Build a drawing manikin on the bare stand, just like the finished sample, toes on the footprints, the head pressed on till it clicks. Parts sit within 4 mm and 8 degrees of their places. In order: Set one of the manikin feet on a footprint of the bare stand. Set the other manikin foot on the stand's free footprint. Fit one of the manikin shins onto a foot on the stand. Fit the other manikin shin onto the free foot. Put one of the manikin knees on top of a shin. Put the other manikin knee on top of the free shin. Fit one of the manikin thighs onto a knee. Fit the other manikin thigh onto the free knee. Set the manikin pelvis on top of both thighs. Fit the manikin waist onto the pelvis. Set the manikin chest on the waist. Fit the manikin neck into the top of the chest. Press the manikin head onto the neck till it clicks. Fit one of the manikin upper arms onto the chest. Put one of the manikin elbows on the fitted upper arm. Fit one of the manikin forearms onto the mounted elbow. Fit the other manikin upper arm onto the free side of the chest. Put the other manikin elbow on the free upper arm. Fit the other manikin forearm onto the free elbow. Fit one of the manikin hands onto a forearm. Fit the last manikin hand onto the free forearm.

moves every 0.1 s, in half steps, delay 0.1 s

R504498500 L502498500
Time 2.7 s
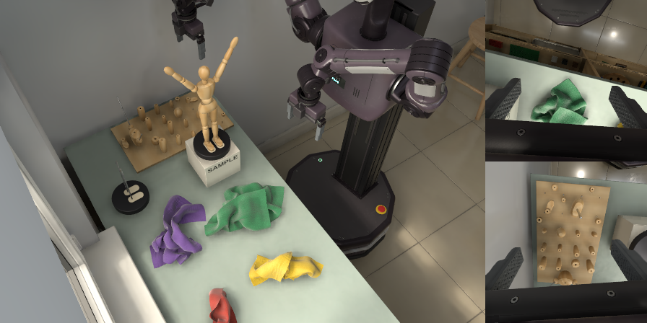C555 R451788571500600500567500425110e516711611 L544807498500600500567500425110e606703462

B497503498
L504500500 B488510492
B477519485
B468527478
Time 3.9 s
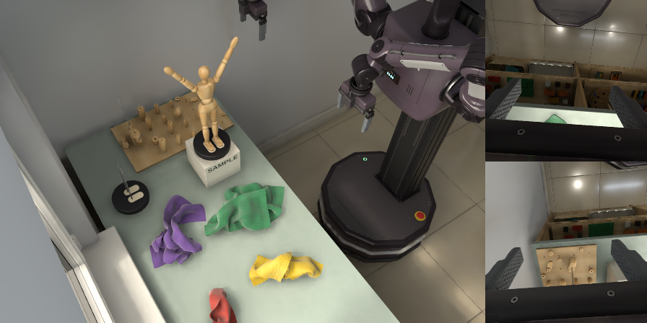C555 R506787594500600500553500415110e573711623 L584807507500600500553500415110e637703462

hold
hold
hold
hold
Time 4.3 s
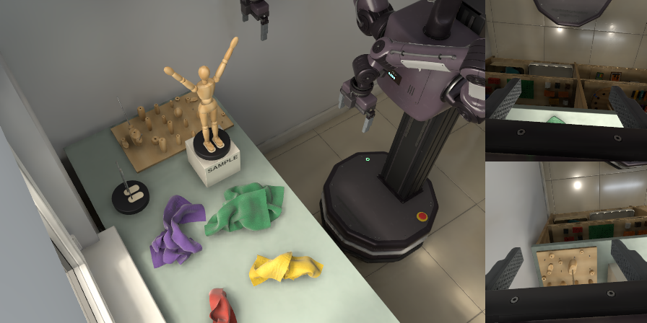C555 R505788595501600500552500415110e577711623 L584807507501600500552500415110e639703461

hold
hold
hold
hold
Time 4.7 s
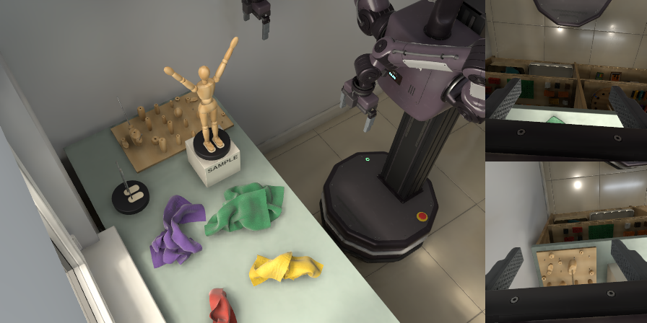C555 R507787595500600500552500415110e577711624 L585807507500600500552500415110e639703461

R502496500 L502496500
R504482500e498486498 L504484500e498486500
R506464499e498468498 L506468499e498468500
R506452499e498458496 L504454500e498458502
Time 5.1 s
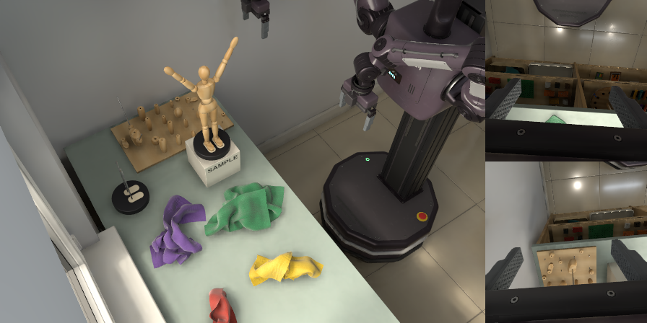C555 R506785595500600500552500415110e577710623 L585805508500600500552500415110e640702461

R504448500e497456492 L504448500e502456502
R502452498e495458494 L502452500e500458502
R502458498e496460496 L502458498e496460500
R502458500e496460498 L502460498e496460500
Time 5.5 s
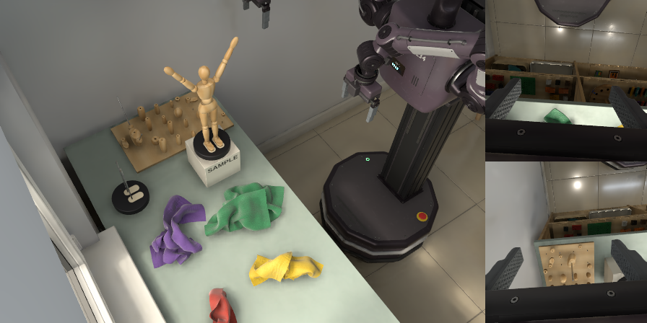C555 R506773595500600500552500415110e578698623 L585793507500600500552500415110e640690461

R504460500e496460498 L502460500e496460502
R504470500e494464503 L504470500e490462503
R504484500e494480503 L504486500e490478501
hold
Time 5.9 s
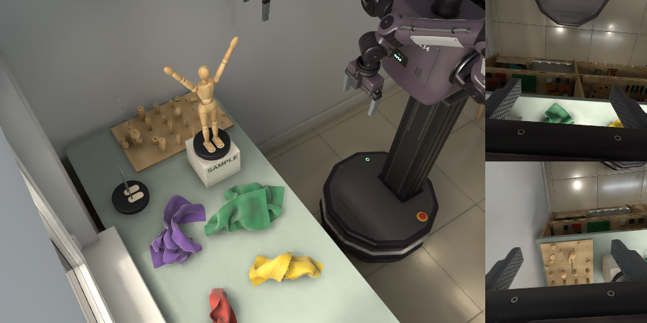C555 R507767595500600500552500415110e577691624 L585787508500600500552500415110e639683461

hold
hold
hold
R508514501498496504460 L491496491506496501460
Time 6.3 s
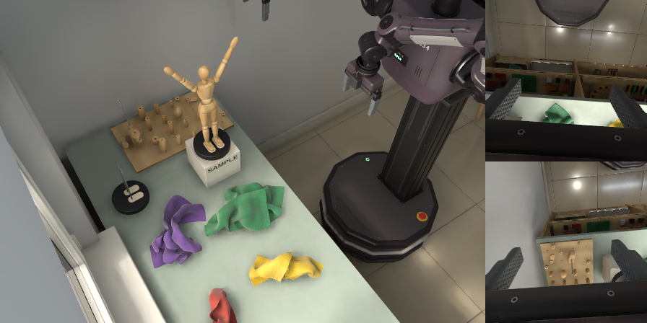C555 R506767595500600500552500415110e577691624 L585787507500600500552500415110e639683461

R512536501497490508460 L475494484512492503460
R514558499493486515460 L464498483522490502460
R512574499491484517460 L457502486530488499460
R508580497491484517460 L459510490534488497460
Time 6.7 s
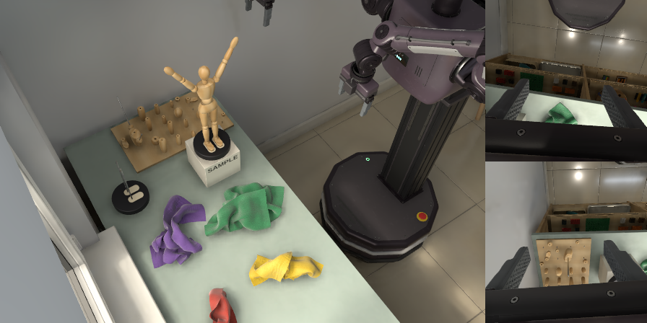C555 R508777595492600496559501419084e580697632 L578786505499599513558511419083e639686455

R502580496494484519460e506548544 L463516493534488497460
R493580493498488520470e498538528 L470520497534488495464
R489580493500490520500e487534515 L472524498534486493500
R481578494504492520500 L474528498534486493500
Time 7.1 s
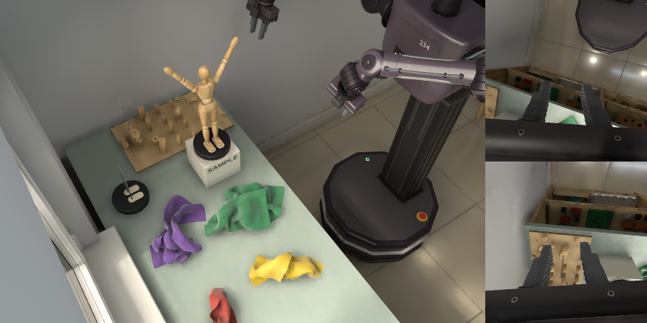C555 R507798594478597491567508427033e580709643 L569791504501591541567530432030e635699440

R471576494506494520500 L476530500534488493500
R465574495506496518500 L480534500534486493500
R459570496508500517500 L482538500534486493500
R453566492506504518500 L486540499534486493500
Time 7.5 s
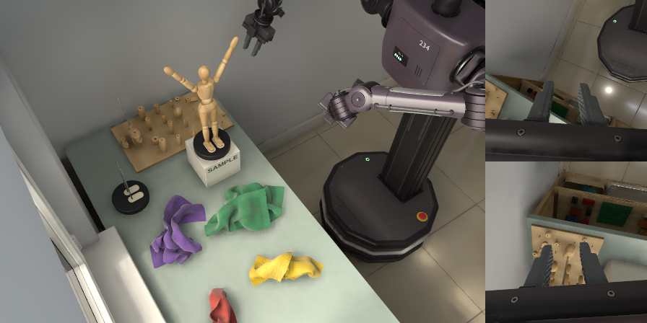C555 R498815592465593494568521429033e572719644 L563799504500578563575541449030e632714430

R453560490503504514500 L488540497531484491500
R461544493503506510500 L492532497524488494500
R472530496501506506500 L498524498516492497500
R478522498498506504500 L500520500512492497500
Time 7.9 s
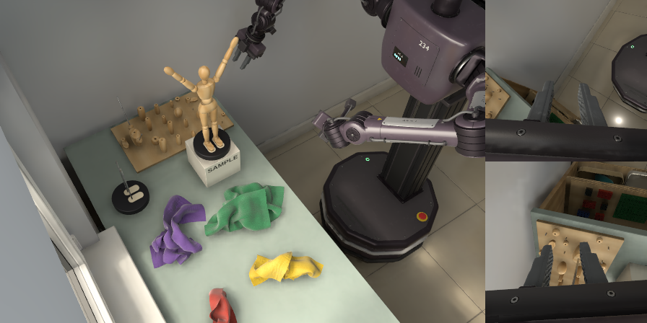C555 R490826590458591497563527427033e565731644 L561806503498565576581545463030e632725426

R478520498498506504500 L500518500512492495500
R474524498498508504500 L500522498516490495500
R466536499496512502500 L500534496520488494500
R455542488492514503500 L500544496523486492500
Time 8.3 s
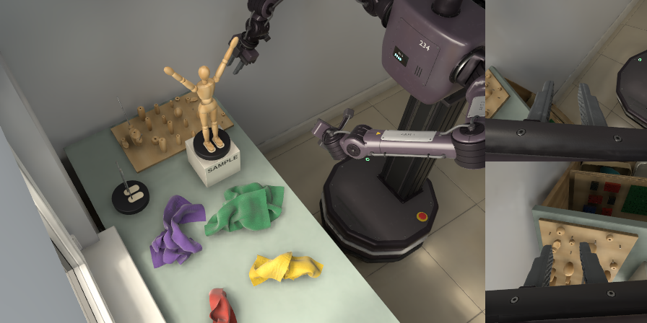C555 R483832590456590498558527423033e565754646 L560812503495557582585545474030e632732423

R444544483490518503500 L503552492527482490500
R440544483488522499500 L507558491529480489500
R442540483486524497500 L513560493527480488500
R444534485486524497500 L518560494527480488500
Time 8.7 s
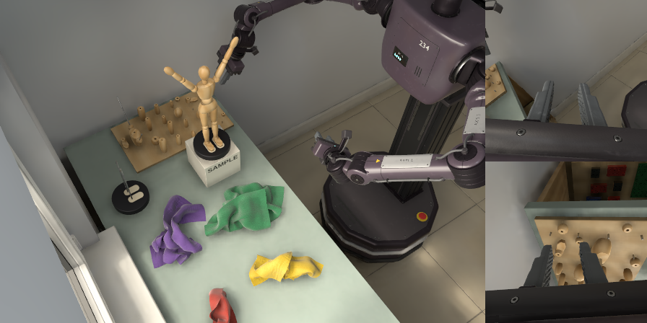C555 R469843586457590497544518412033e560779633 L561826502486538592592540498030e636752420

R447530487486524497500 L522562494527478488500
R449528488486524497500 L525566492525476488500
R453524490486522497500 L529566491525476488500
R459520490488522497500 L535568491525476486500
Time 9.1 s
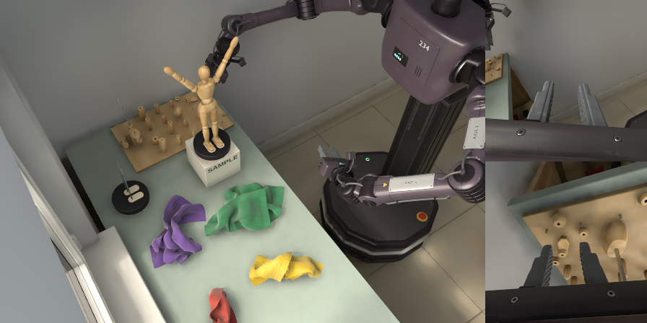C555 R458850584459591494530508405033e555784624 L565839500475523594594531518030e641765420

R467514491490518499500 L541566492525476486500
R475510494492512499500 L548566494523476486500
R488504497496508498500 L554566493521476486500
L558564495523474486500
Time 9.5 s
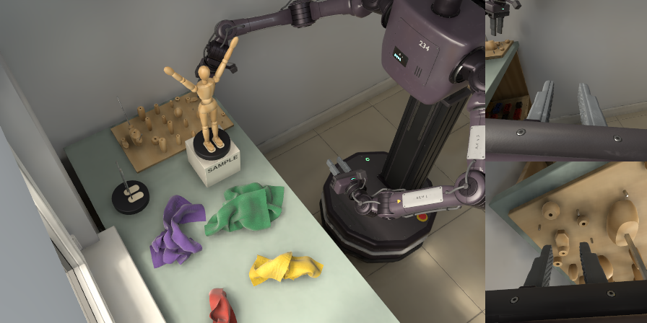C555 R451854582460592492519500402033e550786615 L574854499459510591591515539030e652781423

R502496500500500502500 L564562494523474486500
L568558494521474486500
L572554494521474484500
L576552495521472484500
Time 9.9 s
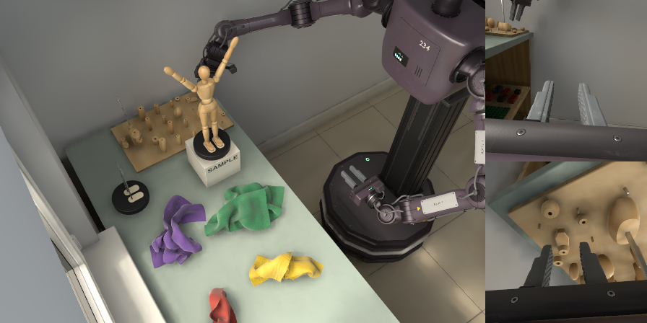C555 R451854582460591493519500402033e550786614 L589867497443501582582496557030e666794429

L580546495519472486500
L584540495519472486500
L584532493519470488500
L584526493519470488500
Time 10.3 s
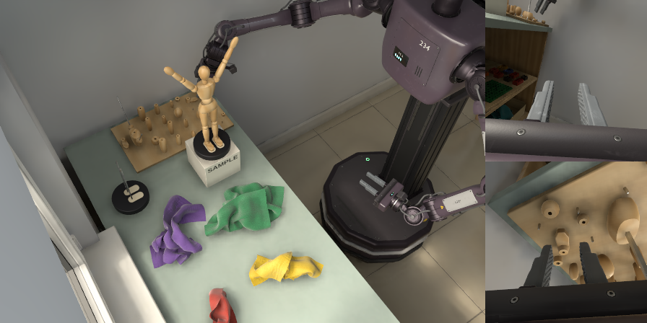C555 R451854582460591493519500402033e550786614 L609878496424496565564476573030e686803441

L579518489517470490500
L573510488517468492500
L561498485518468496500
L546488480516468501500
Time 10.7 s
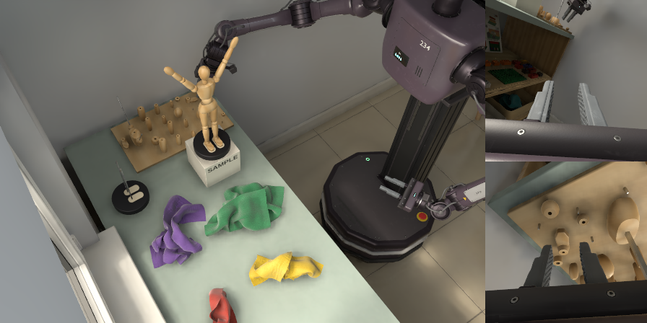C555 R451854582460591493519500402033e550786614 L625880493411494545544462582030e701805454

L524484482514476503500
L505484486510484505500
L497488490505490506500
hold
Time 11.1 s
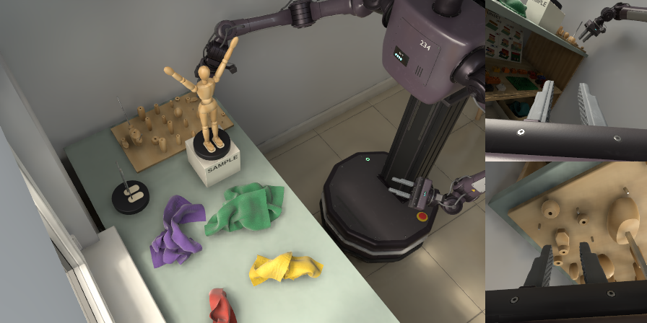C555 R451854582460591493519500402033e550786614 L627877489406489532534457584030e706805462

hold
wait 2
R504496500
R504496502 L504500500
R504496502
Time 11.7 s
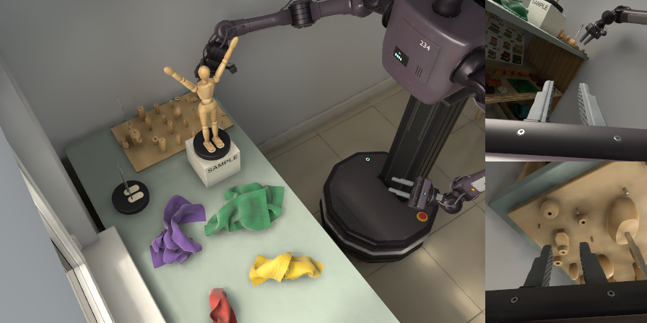C555 R451854582460591493518500402033e550786614 L627877489406488532533457584030e706805462

hold
hold
hold
R502496498e505514490
Re512532479
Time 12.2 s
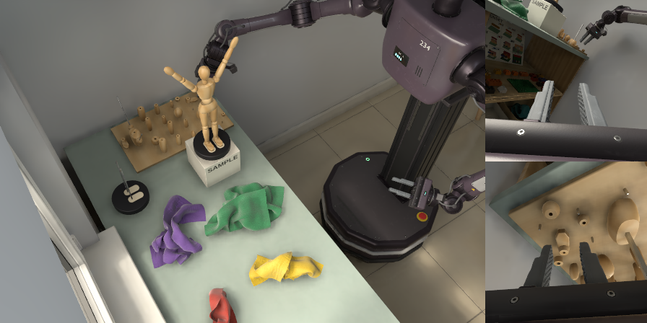C555 R451853582460591493519501402033e551787613 L628877489406488532533457584030e706805462

Re516538475
R502498500e515538471
Re517538468
Re519536466
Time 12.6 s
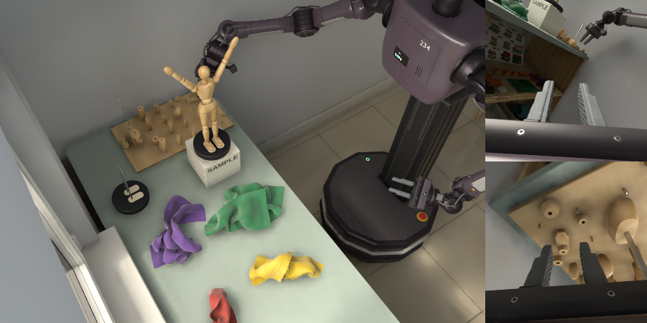C555 R451853582460591493519500402033e553793609 L628877489406488532533457584030e706805462

Re519532464
Re519530462
Re519528462
Re517526462
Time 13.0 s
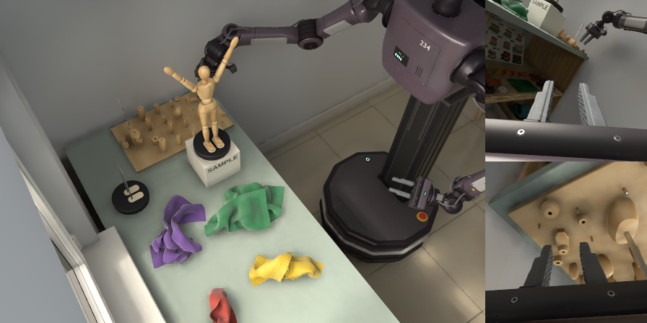C555 R451853582460591492519500402033e557801601 L628877489406488532533457584030e706805462

Re515522463
Re515518463
Re513514465
Re510510473
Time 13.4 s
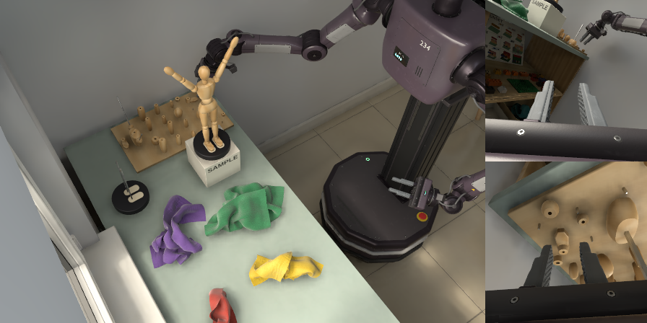C555 R451853582460591492519500402033e561806593 L628877489406488532533457584030e706805462

hold
hold
R502498502
hold
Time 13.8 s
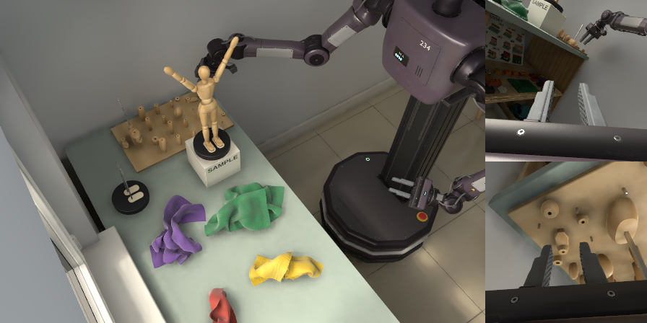C555 R451853582460591493519500402033e562807589 L628877489406488532533457584030e706805462

hold
R492508501500502500500
R482526502498504500500
R476534500
R476532500
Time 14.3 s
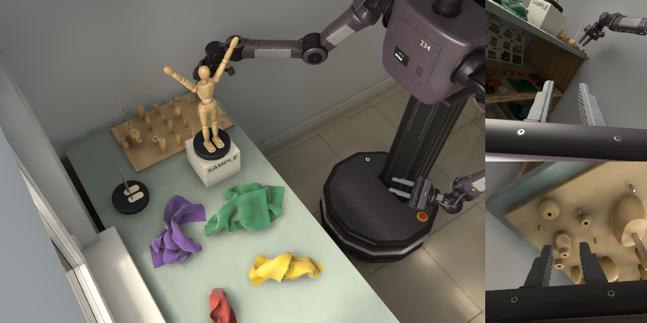C555 R448857582460591493517499401033e560806589 L628877489406488532533457584030e706805462

R482528500
R486522501
R492512501
hold
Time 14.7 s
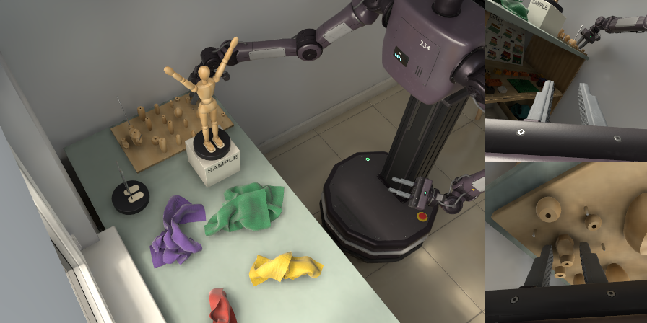C555 R444864582460591493517499401033e555801590 L628877489406488532533457584030e706805462

hold
R504498500500502500480
hold
hold
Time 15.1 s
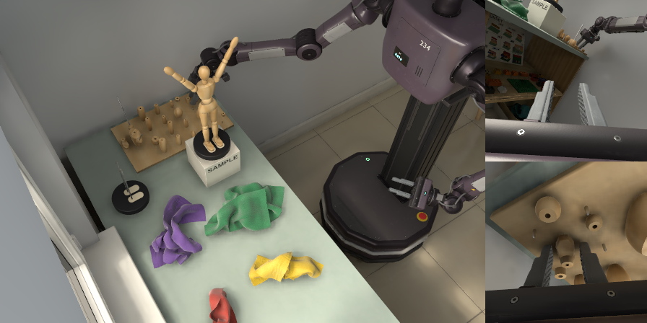C555 R444864582460591493516499401033e555801590 L628877489406488532533457584030e706805462

hold
hold
R502498500
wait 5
R500500498
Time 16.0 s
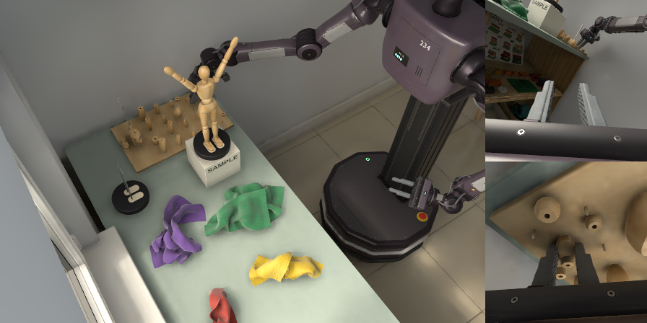C555 R444864582460591493516499401021e555801590 L628877489406488532533457584030e706805462

hold
R502500500
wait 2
R510488499
R518474500
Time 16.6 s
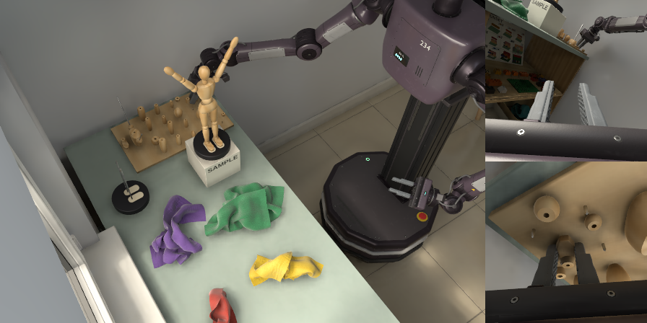C555 R444864582460591493516500401021e555801590 L628877489406488532533457584030e706805462

R528452502
R536434501500498502500
R528418500500498504500
R512408495501500506500
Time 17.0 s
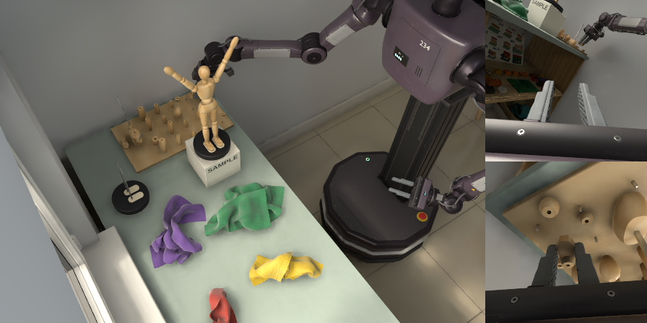C555 R450853582459591493517500401021e562807589 L628877489406488532533457584030e706805462

R501404488499500508500
R498402482497498510500
R504404474497498510500
R509408465497500512500
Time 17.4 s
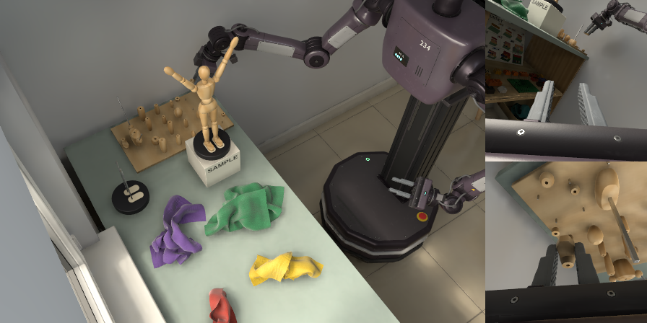C555 R450831579453588491517500402021e562807584 L627877489406488532533457584030e706805462

R514412457497502512500
R520418450495504510500
R520434450493504507500
R518454456494504505500
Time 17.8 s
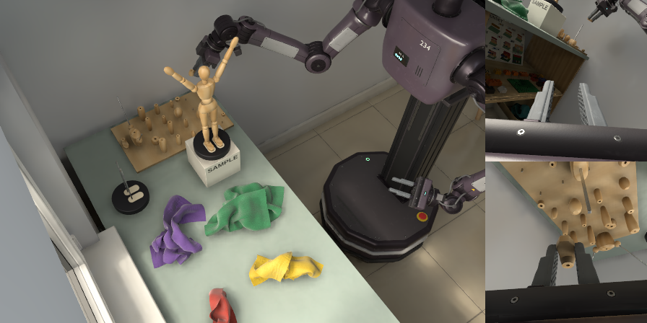C555 R453815570446583490516499401021e563808579 L628877489406488532533457584030e706805462

R511474471
R505490492
R502496500 L500498502
R502498502498500502500
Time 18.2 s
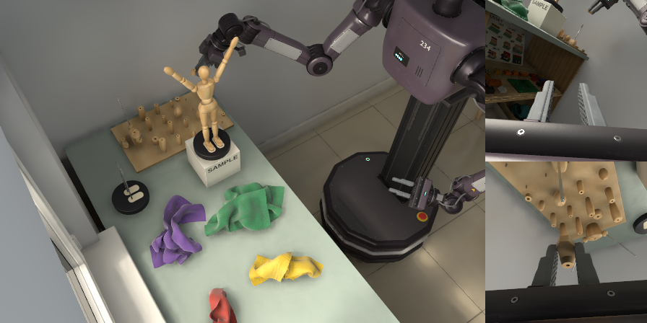C555 R455808564444582489514497401021e563808577 L628877489406488532533457584030e706805462

hold
R502500500 L502500500
B501497503
B505490509
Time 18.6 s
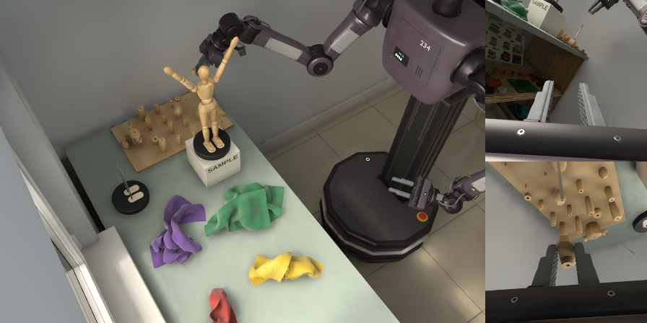C555 R455808564443582489514496401021e563808577 L628877489406488532533457584030e706805463

B509481516
R496504504500500498500 B513472524
B517464531
B521457538
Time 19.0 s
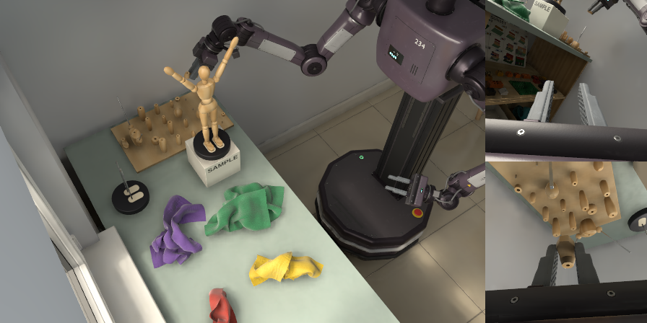C555 R448808559444582486519496402021e555808577 L623877493404488527530457585030e703805469

B524451543
B527446547
B529443549
B530442551
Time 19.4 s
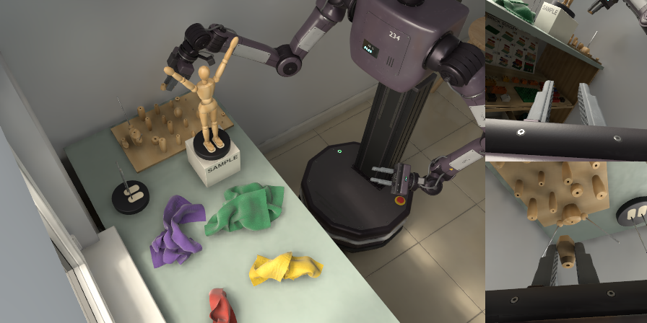C555 R427808544447582479531496405021e531808576 L610877502402488514518457589030e692805489

B530441553
B529442552
B528444550
B527446547
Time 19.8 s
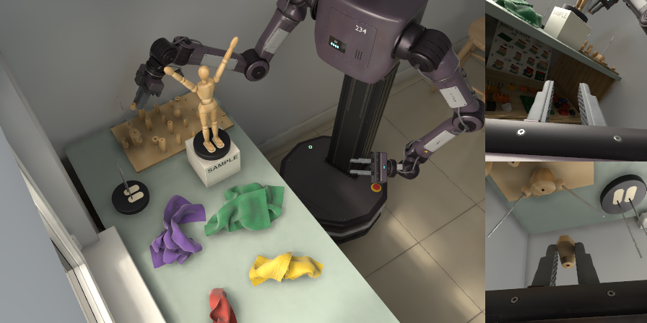C555 R404809523451582471546496411021e502808571 L592877510401489498504457590030e675805511

B525451543
B521457538
B517464532
B514471525
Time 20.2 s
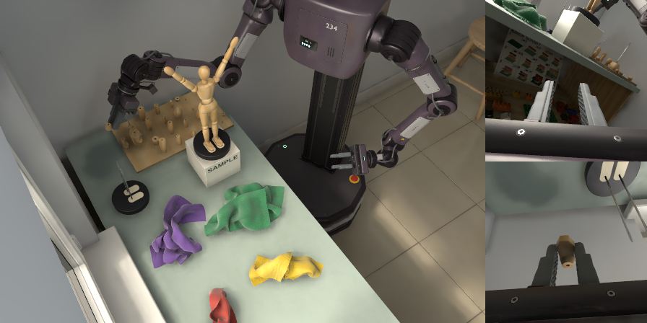C555 R387809500456582464559496419021e475808561 L574877515402489484490457590030e655805530

R506494502 B510480518
B505489510
hold
hold
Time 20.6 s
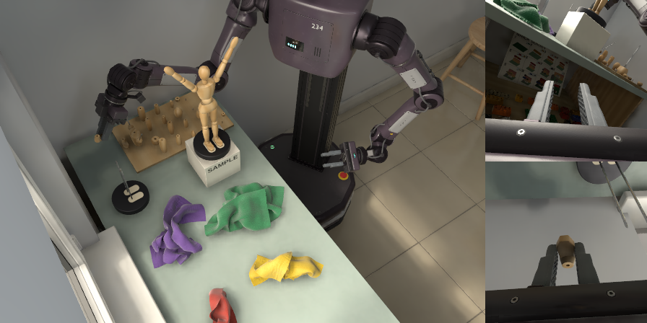C555 R382809493458582462562496422021e469808558 L568877516403489479486457589030e651805533

hold
hold
hold
hold
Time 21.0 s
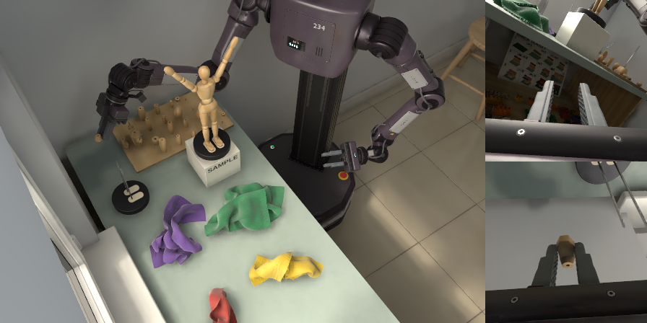C555 R383808493457582462562496422021e469808559 L569877516403488479486457589030e651805533

hold
hold
R520484485498502499500
R541470464496502498500
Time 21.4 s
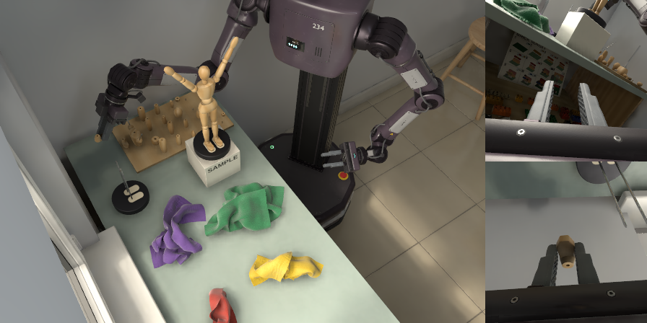C555 R383808492457582462562496422021e469808558 L569877516403488479486457589030e651805533

R554462442499504497500
R557462427503506495500
R548466423511510492500
R535474426517512488500
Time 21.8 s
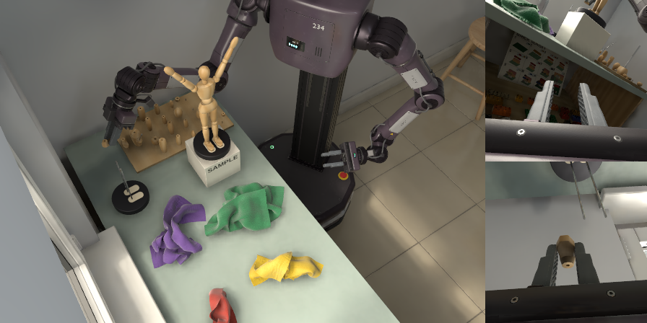C555 R394801478459584464559495419021e466802552 L569877516403488479486457589030e651805533

R519502451517510488500
R509532476512506488500
R503546493508502493500
R502542501504500497500
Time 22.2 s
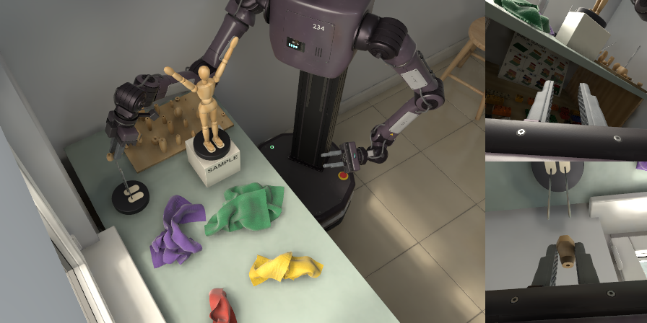C555 R398802469464590477553499415021e462796547 L569877516403488479486457589030e651805533

R501526503501500498500
hold
hold
hold
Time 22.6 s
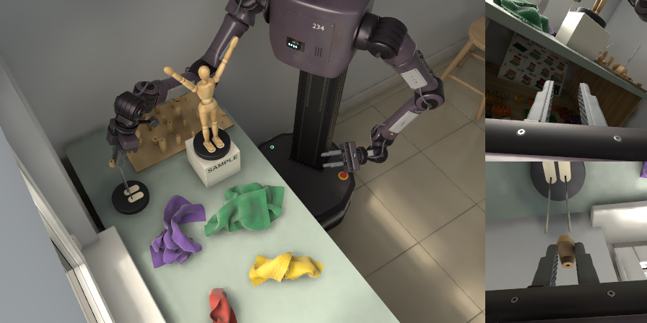C555 R398808468465591478553500415021e463797548 L569877516403488479486457589030e651805533

hold
hold
R500498504
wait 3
R512508503500502500500
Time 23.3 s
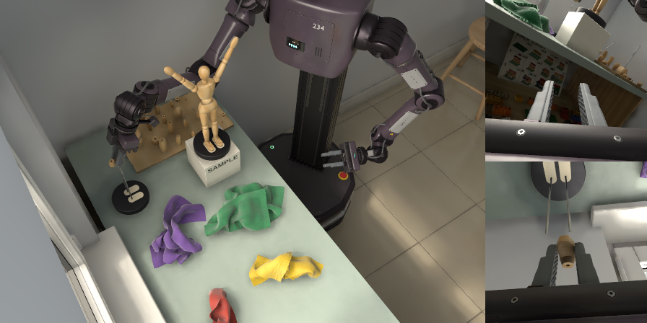C555 R398808469465591478553500415021e463797548 L569877516403488479486457589030e651805533

R523516502500504500500
R521522501500506500500
R514522502501506498500
R507520503
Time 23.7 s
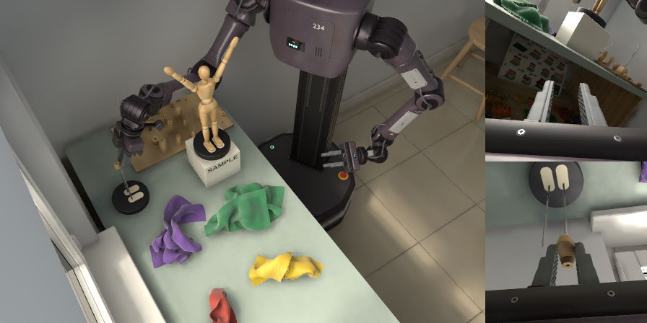C555 R402812469464591480550500413021e464799550 L569877516403488479486457589030e651805533

R502512501
R501510503
R501510503
R501512503
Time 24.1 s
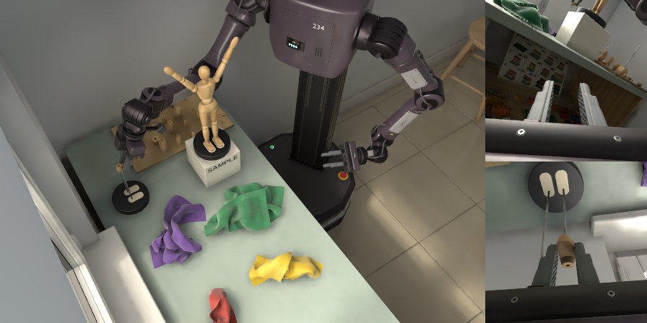C555 R402815469465591480549500413021e465800551 L569877516403488479486457589030e651805533

R500514500
R500512500
hold
hold
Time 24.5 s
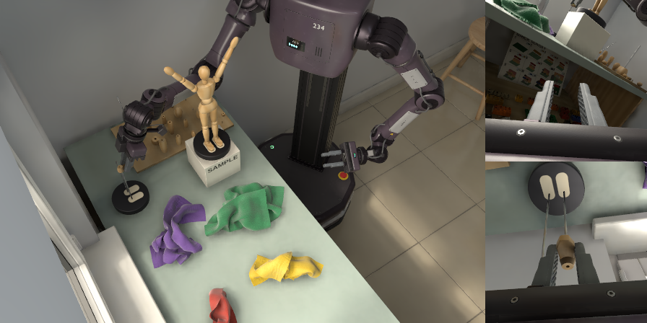C555 R402818469465592481549500413021e465801551 L569877516403488479486457589030e651805533

hold
R500520500
R500544500
R498568499
R499600502
